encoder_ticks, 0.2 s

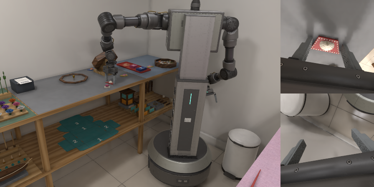R joints 1 13 -23 70 -45 -88 74, 259 -277 534, -29 -31 -90, 8 93 -35, 110. L joints 83 126 -134 117 -42 -16 -139, 23 591 796, 0 0 -100, -51 -86 0, 68. Torso joints 765. Base. Camera -1609 326 1423, 91 2 -40, 3 -100 3
2055,2195,1783,2844,1532,1047,2890,110,2991,3481,520,3375,1571,1862,465,68,765,0,0,2048

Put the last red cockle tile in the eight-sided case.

2055,2195,1783,2844,1532,1047,2890,110,2991,3480,520,3373,1571,1864,464,62,765,0,0,2048
